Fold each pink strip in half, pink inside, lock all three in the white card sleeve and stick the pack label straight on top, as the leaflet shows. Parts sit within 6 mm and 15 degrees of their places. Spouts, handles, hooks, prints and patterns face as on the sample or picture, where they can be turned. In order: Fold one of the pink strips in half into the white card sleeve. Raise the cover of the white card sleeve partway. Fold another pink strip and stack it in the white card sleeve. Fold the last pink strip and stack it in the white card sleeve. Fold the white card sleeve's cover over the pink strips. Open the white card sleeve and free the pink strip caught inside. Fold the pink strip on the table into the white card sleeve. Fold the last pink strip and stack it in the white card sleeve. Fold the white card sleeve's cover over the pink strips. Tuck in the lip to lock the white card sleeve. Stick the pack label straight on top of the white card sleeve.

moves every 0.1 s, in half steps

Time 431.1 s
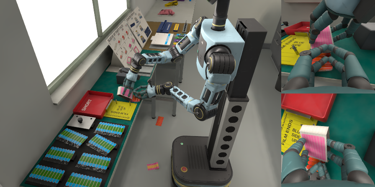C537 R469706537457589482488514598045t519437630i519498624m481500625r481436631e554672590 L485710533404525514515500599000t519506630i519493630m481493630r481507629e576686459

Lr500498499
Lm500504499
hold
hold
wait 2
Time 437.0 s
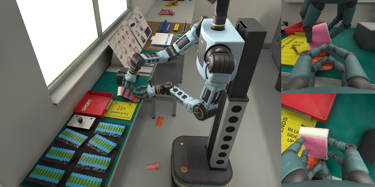C537 R468702535460591501489494599055t520434629i519505628m481504628r481436631e546668584 L485711533404525514515500599000t519506630i519493630m481493630r481506630e576686459

R501504498494500500500
R499506502489500501500
R501510504487502500500
R501510504485502502500
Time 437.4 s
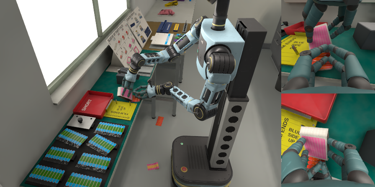C537 R468703536459591496488499599050t519437630i519503628m481503628r481436631e548668585 L485711533404525514515500599000t519506630i519493630m481493630r481506630e576686459

R501512502485500502500
R501512502485500502500
R501514502485500502500
R503514505485500500500
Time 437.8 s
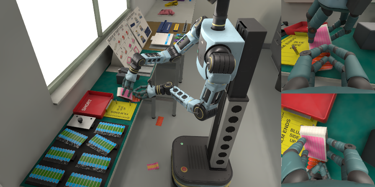C537 R468705537458590489489507599049t519438630i519503628m481501626r481436631e551670588 L485711533404525514515500599000t519506630i519493630m481493630r481506630e576686459

R503514505485500502500t499499501i500504501m500493496
R503512503487500500500i500506502
Ri500507502m500494497
Ri500504501m500495497
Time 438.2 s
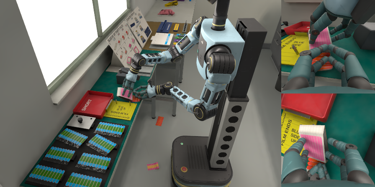C537 R468706537458589483488514598053t519437631i519506629m481496624r481436631e553672590 L485711533404525514515500599000t519506630i519493630m481493630r481506630e576686459

Ri500499500m500495497
Ri500497499m500494496
Li500504499
hold
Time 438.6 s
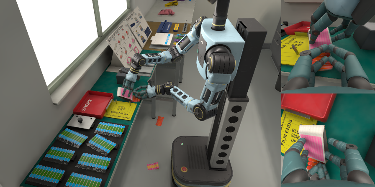C537 R468706537458589482488515598054t519436631i519507629m481495623r481436631e553672590 L485711533404525514515500599000t519506630i519493630m481493630r481506630e576686459

Lt500502500i500498500
Lt500521501i500488500m500505499r500496499
Lt500524503i500485503
Lt500529503i500480504m500506498
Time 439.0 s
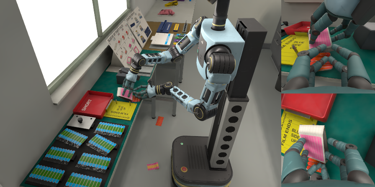C537 R468706537458589482488515598054t519436631i519506629m481495623r481436631e554672590 L485711533404525514515500599011t519516631i519488631m481493631r481506630e576686459

Lt500530500i500480503m500506498
Lt500523498i500482501r500495498
Li500484499
Li500485498
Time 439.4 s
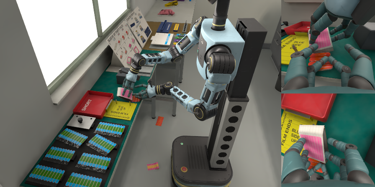C537 R468706537458589482488515598054t519436631i519506629m481494623r481436631e554672590 L485711533404525514515500599069t519550632i519465634m481494631r481506631e576686459

Li500485498m500507498
hold
hold
hold
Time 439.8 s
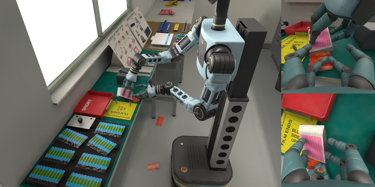C537 R468706537458589482488515598054t519436631i519506629m481494623r481436631e553672590 L485710532404525514515500599084t519552631i519451632m481494631r481507631e576686459

hold
hold
hold
hold
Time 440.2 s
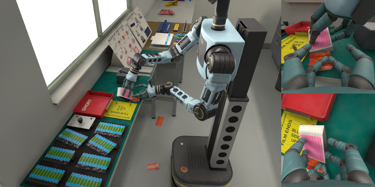C537 R468706537458589482488515598054t519436631i519506629m481494623r481436631e553672590 L486710532404525514515500599085t519552631i519450632m481494631r481507631e576686459

hold
hold
hold
hold
hold
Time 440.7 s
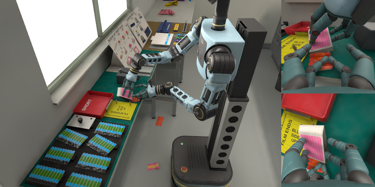C537 R468706537458589482488515598054t519436631i519506629m481494623r481436631e553672590 L486710532404525514515500599085t519552631i519450632m481494631r481507631e576686459

hold
hold
hold
hold
hold
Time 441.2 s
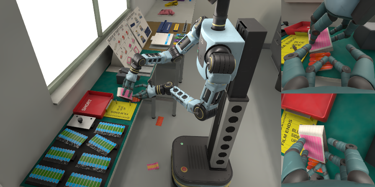C537 R468706537458589482488515598054t519436631i519506629m481494623r481436631e553672590 L486710532404525514515500599085t519552631i519450632m481494631r481507631e576686459

hold
hold
L501506498501498498500
L501498498501494498500
L499494496501492498500i500498499
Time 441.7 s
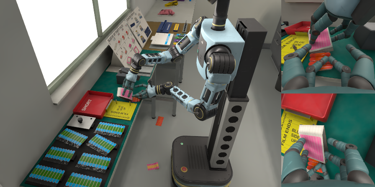C537 R468707537458589482488515598054t519436631i519506629m481494623r481436631e553672590 L485710532404525513514500599085t519552631i519450632m481494631r481507631e576686459

L498490493501490498500
L495490488500490500500
Ri500499500r500502500 L494494486500490500500
Rt500502501r500501500 L493496483500492500500
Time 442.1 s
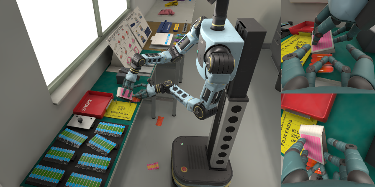C537 R468706537458589482488515598054t519436631i519506629m481491621r481436631e554672590 L485709531404526508508500600087t519552631i519449631m481495631r481507631e576686461

Rr500502500 L492498485500492500500
Rt500503501r500502500 L494502486
Rt500504501r500501500
Rt500503500
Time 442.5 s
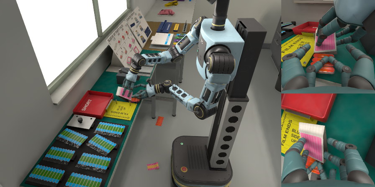C537 R468707537458589482488515598052t519437631i519505629m481492622r481438631e554672590 L483709529404526505505500600087t519552631i519449631m481495631r481507631e576686461

Rr500499500
Rt499501500 L501500498
hold
L500500500
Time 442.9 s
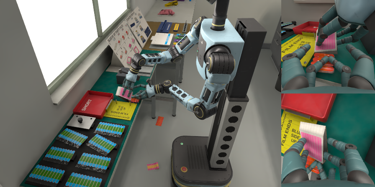C537 R468706537458589482489515598051t518438631i519505629m481492621r481437631e554672590 L483709529404526504505500600087t519552631i519449631m481495631r481507631e576686461

Lt500490500i500503500m500492499r500510500
Lt500472500
Lt500474502m500492499
Lt500471497m500489501r500510500
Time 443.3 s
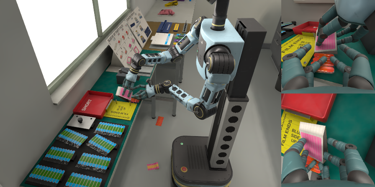C537 R468706537458589482489515598051t518438631i519505629m481492621r481437631e554672590 L483709529404526504505500600064t519531632i519451631m481489630r481514630e576686461

Lt500472492r500511500
Lt500472490r500511500
Lt500476490m500497500r500510500
Rt501498500 Lt500480491r500501501
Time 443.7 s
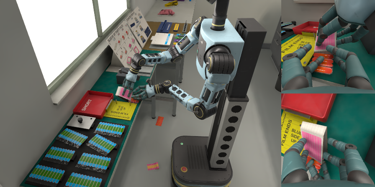C537 R468707537458589482489515598051t518438631i519505629m481490620r481437631e554672590 L483709529404526504505500600035t519502624i519451631m481481631r481524630e576686462

Rt501497500 Lm500499500r500496501
Rt501498500 Lr500494500
Lr500495500
Rt500501500
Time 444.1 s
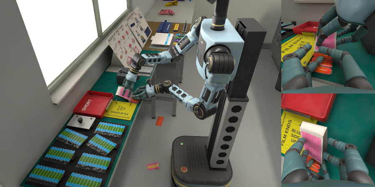C537 R468707537458589482489515598053t519436631i519505629m481490620r481437631e554672590 L483709529404526504505500600019t519487617i519451631m481480631r481521631e576686462

hold
Rt499502500
Rt499502500
Rt499503500
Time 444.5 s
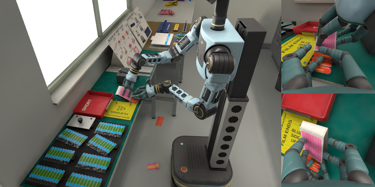C537 R468707537458589482488515598052t518437631i519505629m481490620r481437631e554672590 L483709529404526504505500600019t519486617i519451631m481480631r481520631e576686462

hold
Rt500501500
Rt500499500
Rt501498501i500499499
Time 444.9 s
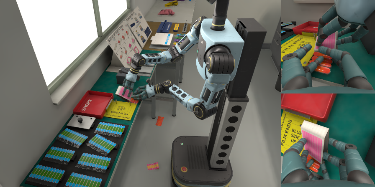C537 R468707537458589482489515598051t518438631i519505629m481490620r481437631e554672590 L483709529404526504505500600019t519486617i519451631m481480631r481520631e576686462

Rt501499501
Rt501499501
hold
Rt500500499
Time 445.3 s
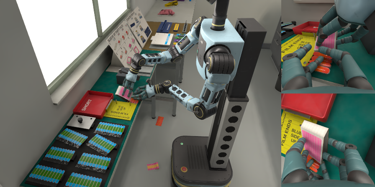C537 R468707537458589482489515598052t519436632i519504628m481490620r481437631e554672590 L483709529404526504505500600019t519486617i519451631m481480631r481520631e576686462

hold
hold
hold
hold
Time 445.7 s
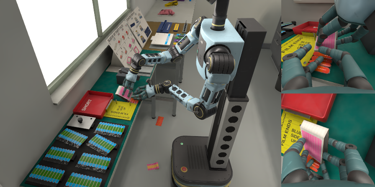C537 R468707537458589482489515598052t519436631i519505628m481490620r481437631e553672590 L483709529404526504505500600019t519486617i519451631m481480631r481520631e576686462

hold
hold
Rt499501501
hold
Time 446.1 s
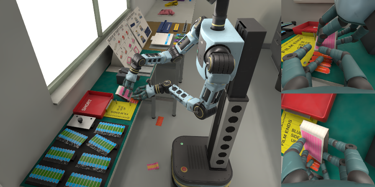C537 R468707537458589482489515598052t519436631i519505628m481490620r481437631e554672590 L483709529404526504505500600019t519486617i519451631m481480631r481520631e576686462

hold
hold
Rt500501501
hold
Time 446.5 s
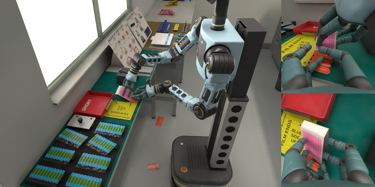C537 R468707537458589482489515598052t518437632i519505628m481490620r481437631e554672590 L483709529404526504505500600019t519486617i519451631m481480631r481520631e576686462

Rt501501500
Rt501501499
Rt501499498i500500501
Rt501499498
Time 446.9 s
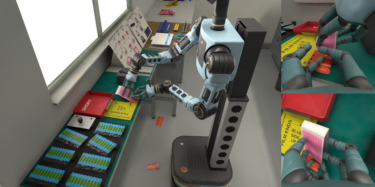C537 R468707537458589482489515598051t519437631i519505628m481490620r481437631e554672590 L483709529404526504505500600019t519486617i519451631m481480631r481520631e576686462

Rt500499499
Rt500500501
Rt499500501
Ri500500499
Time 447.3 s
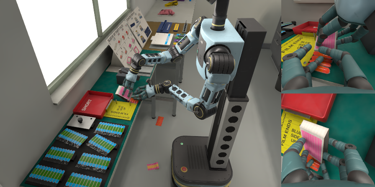C537 R468707537458589482489515598052t519436631i519505629m481490620r481437631e553672590 L483709529404526504505500600019t519486617i519451631m481480631r481520631e576686462

hold
hold
hold
hold
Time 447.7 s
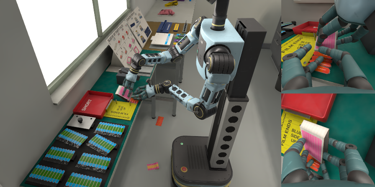C537 R468707537458589482489515598052t519436631i519505628m481490620r481437631e554672590 L483709529404526504505500600019t519486617i519451631m481480631r481520631e576686462

hold
hold
hold
hold
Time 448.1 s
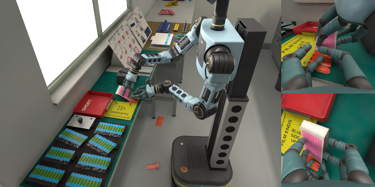C537 R468707537458589482489515598053t518436631i519505628m481490620r481437631e554672590 L483709529404526504505500600019t519486617i519451631m481480631r481520631e576686462

hold
hold
hold
hold
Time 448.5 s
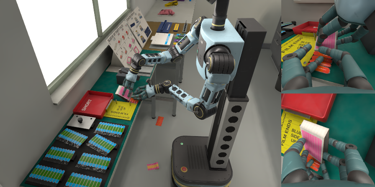C537 R468707537458589482489515598053t518436631i519505628m481490620r481437631e554672590 L483709529404526504505500600019t519486617i519451631m481480631r481520631e576686462

hold
hold
L502494494499510498500
L503488490499520496500
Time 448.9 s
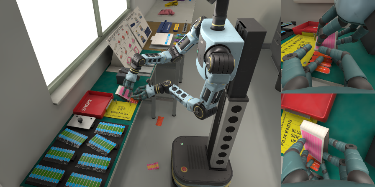C537 R468707537458589482489515598053t518436631i519505628m481490620r481437631e554672590 L483709529404526506506500600019t519486617i519451631m481480631r481520631e576686461

L498488485500526494500
L493492481500528494500
L489500482499526496500
L490502484499522496500e493498460
